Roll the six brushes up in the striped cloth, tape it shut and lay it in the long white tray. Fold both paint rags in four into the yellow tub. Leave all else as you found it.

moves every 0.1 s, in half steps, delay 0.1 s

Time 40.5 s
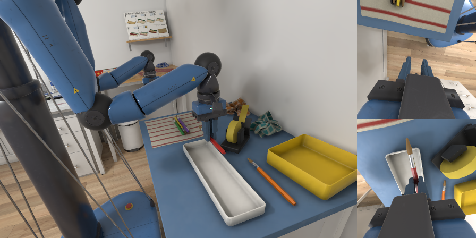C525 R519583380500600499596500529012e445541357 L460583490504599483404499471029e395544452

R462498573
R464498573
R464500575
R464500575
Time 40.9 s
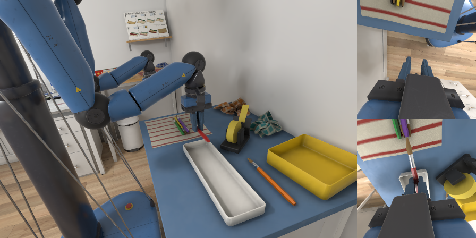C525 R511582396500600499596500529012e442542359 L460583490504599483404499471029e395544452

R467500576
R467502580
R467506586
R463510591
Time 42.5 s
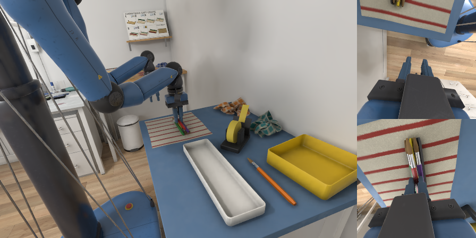C525 R493594440500600500596500529012e445538376 L460583490504599483404499471029e395544452

hold
R500498500500500500510
R500498500500500500508
hold
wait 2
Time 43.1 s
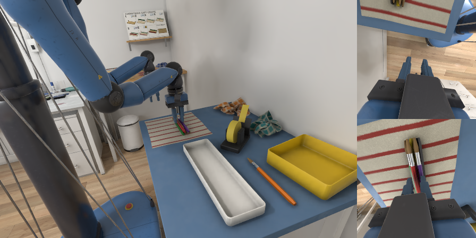C525 R493594440500600500596500529022e445538376 L460583490504599483404499471029e395544452

hold
hold
hold
R500482498
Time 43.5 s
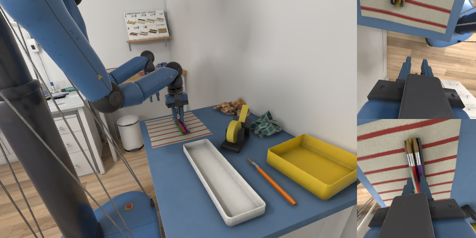C525 R493594440500600500596500529020e445538376 L460583490504599483404499471029e395544452

R500464498
R502462491
R507470482500500500503
R514476460
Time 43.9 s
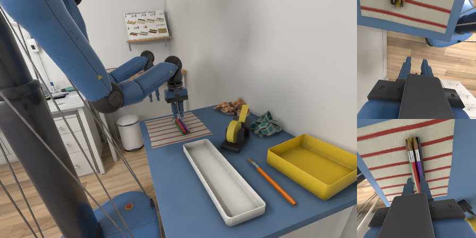C525 R493588439500600500596500529020e445538376 L460583490504598483404499471029e395544452

R521478441500500500504
R528480425
R531482412
R535484403
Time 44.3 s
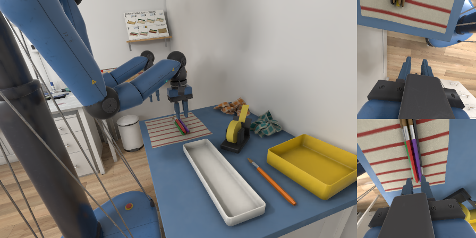C525 R499583425500600500596500529024e444540370 L460583490504598483404499471029e395544452

R537488401500500500503
R537492403
R538494407498500500500
R538496415
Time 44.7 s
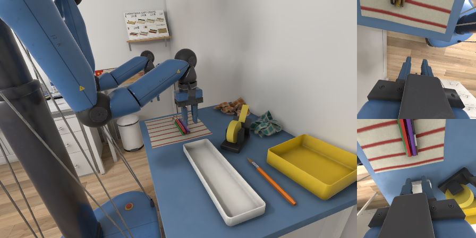C525 R507580403500600501596500529027e442542362 L460583490505598483404499471029e395544452

R537498421
R537500421
R541500420
R543502422
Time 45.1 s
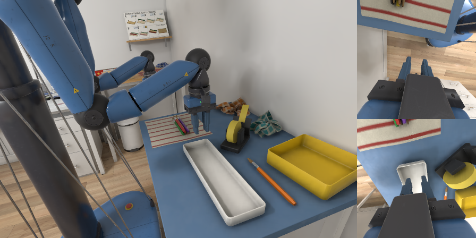C525 R515580385500600501596500529027e443542358 L460583490504598483404499471029e395544452

R545502421
R546500423
R546502427
R550502433
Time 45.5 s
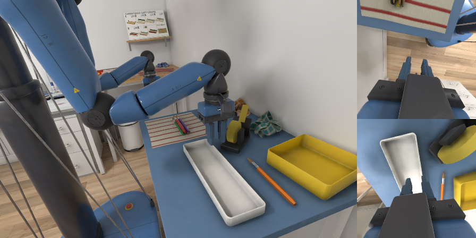C525 R525580368500600501596500529027e448541355 L460583490504598483404499471029e395544452

R551502439
R552504446
R556506454
R570518461500502498500
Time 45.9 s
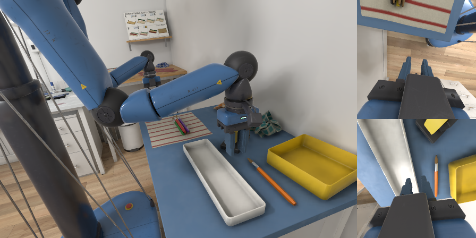C525 R537582355499600500596500529027e458538352 L460583490505599483404499471029e395544452

R581530469
R575538477500504500500
R562542485
R535540493
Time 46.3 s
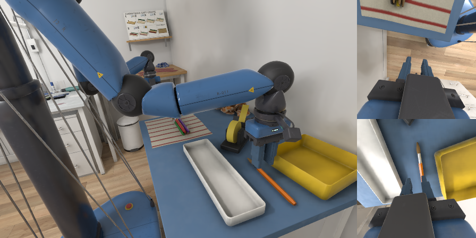C525 R553589348499600501596501527027e472531350 L460583490504599483404499471029e395544452

R510532498
R498530502
R498528502
R500528502
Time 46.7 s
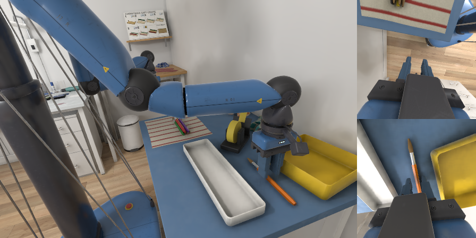C525 R556596348499600501596500527027e477528349 L460583490504599483404499471029e395544452

R500524500
R500514500
R498504500
hold
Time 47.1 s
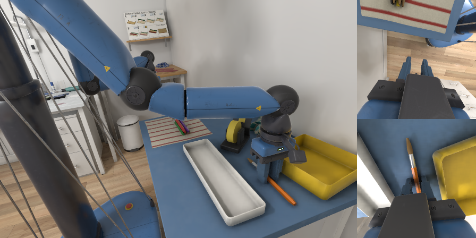C525 R556601348500600500596500527027e478528350 L460583490504599483404499471029e395544452

hold
R500500500500500500480
hold
hold
hold
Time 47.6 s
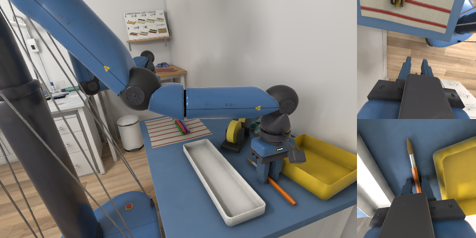C525 R556601348500600500596500527027e478528350 L460583490504599483404499471029e395544452

hold
hold
hold
hold
R500474500
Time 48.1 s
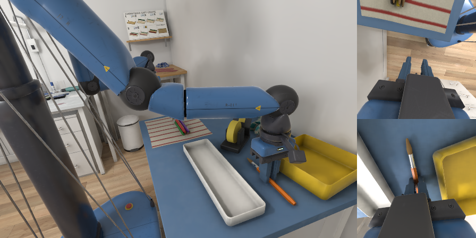C525 R556601348500600500596500527012e478528350 L460583490504599483404499471029e395544452

R500450500
R500446500
R496452501
R475458505
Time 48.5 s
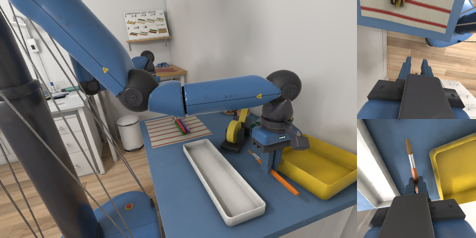C525 R556591348500600500596500527012e477529350 L460583490504599483404499471029e395544452

R449464512500498500500
R427468523
R412472530498498500500
R416482538
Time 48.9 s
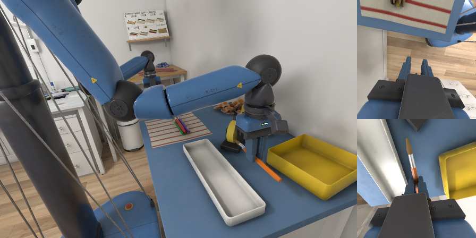C525 R544583351501600500596499528012e467534351 L460583490504599483404499471029e395544452

R430490545500498502500
R443496552
R450500557
R452500563
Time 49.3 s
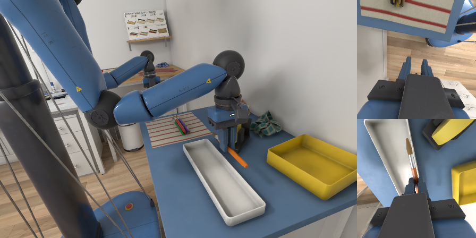C525 R529581362500600500596500529012e453540353 L460583490504599483404499471029e395544452

R453498569
R454498575
R456498576
R459498578
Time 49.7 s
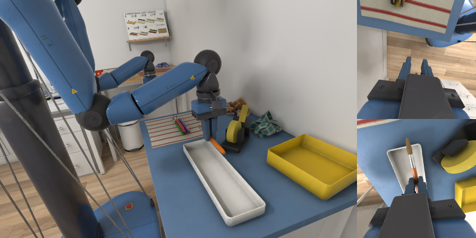C525 R519581378500600499596500529012e445542356 L460583490504599483404499471029e395544452

R461500579
R463500581
R467500580
R470502582
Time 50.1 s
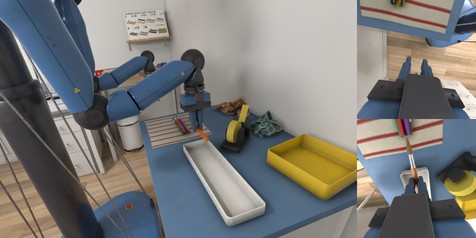C525 R510580395500600499596500529012e442542359 L460583490504599483404499471029e395544452

R469504586
R468508592
R467512599
R469516600
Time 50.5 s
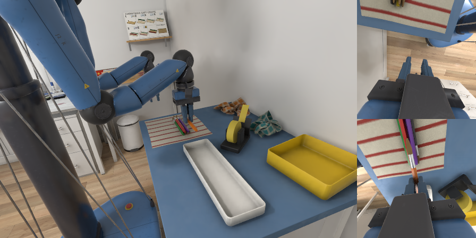C525 R503582415500600499596500529012e443541364 L460583490504599483404499471029e395544452

R471518596
R474520583
R479522569
R485520548
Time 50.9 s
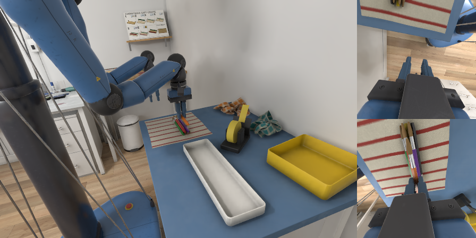C525 R496587435500600499596500529012e445539373 L460583490504599483404499471029e395544452

R491518526
R496520511
R498520502
R500520500
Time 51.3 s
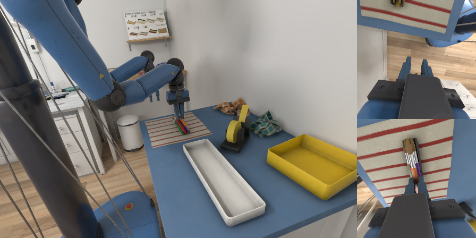C525 R494591441500600500596500529012e446537377 L460583490504599483404499471029e395544452

R502518500
R502512500
hold
hold
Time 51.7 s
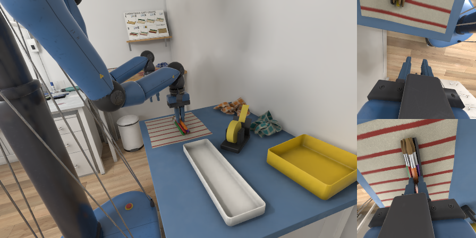C525 R495595441500600500596500529012e446538377 L460583490504599483404499471029e395544452

hold
hold
R500498500500500500510
hold
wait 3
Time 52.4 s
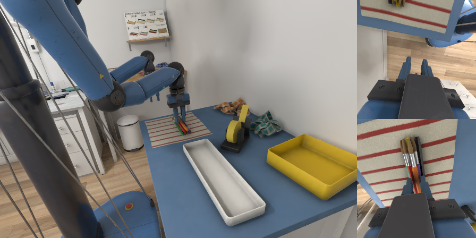C525 R495594440500600500596500529022e446538377 L460583490504599483404499471029e395544452

hold
hold
hold
R500480498500500500503 L531500490500500500503
